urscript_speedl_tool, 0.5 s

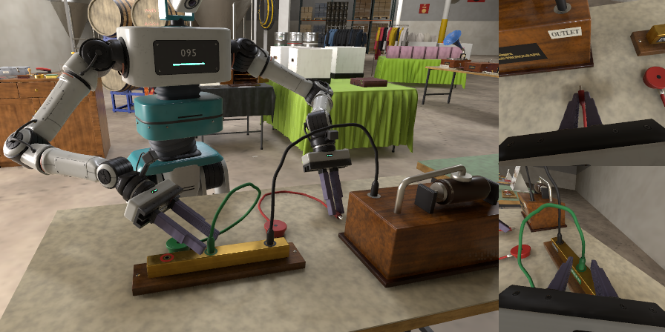R -86 406 629, 82 43 -39, -42 0 -91, 44. L 244 457 865, 16 85 -51, -95 0 -30, 14. Base. Camera 1280, 0 35 93, 100 -1 0

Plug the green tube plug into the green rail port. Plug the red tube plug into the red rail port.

speedl(in_tool([-0.007, 0.029, -0.150, -0.07, -0.20, 0.08]), a=5) # right
rq_move(167) # right
speedl(in_tool([0.097, 0.036, -0.146, -0.09, 0.04, 0.56]), a=5) # left
rq_move(255) # left
set_base([0.000, 0.000, 0.000])
